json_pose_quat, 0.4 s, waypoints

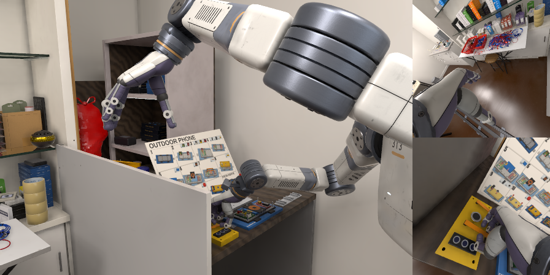R 450 -440 830, 11 11 -99, 70 -71 0, 8, tips 17 30 106, 18 63 107, 6 43 75, -10 40 66, -21 39 60. L 618 -93 1225, 0 0 -100, -100 0 0, 96, tips 15 12 123, 21 -106 124, 4 -106 125, -13 -107 122, -28 -104 102. Base. Camera 498 531 1311, -1 -98 -18, -100 1 -1
{"right": {"position": [0.450, -0.440, 0.830], "rotation": [0.032, -0.923, -0.377, -0.072], "gripper": 0.008, "thumb": [0.017, 0.030, 0.106], "index": [0.018, 0.063, 0.107], "middle": [0.006, 0.043, 0.075], "ring": [-0.010, 0.040, 0.066], "little": [-0.021, 0.039, 0.060]}, "left": {"position": [0.618, -0.093, 1.225], "rotation": [0.000, 0.707, -0.707, 0.000], "gripper": 0.096, "thumb": [0.015, 0.012, 0.123], "index": [0.021, -0.106, 0.124], "middle": [0.004, -0.106, 0.125], "ring": [-0.013, -0.107, 0.122], "little": [-0.028, -0.104, 0.102]}, "base": [0.000, 0.000, 0.000]}

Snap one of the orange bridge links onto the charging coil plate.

{"right": {"position": [0.450, -0.440, 0.829], "gripper": 0.000, "thumb": [0.017, 0.035, 0.106], "index": [0.018, 0.056, 0.108], "ring": [-0.010, 0.040, 0.065]}}
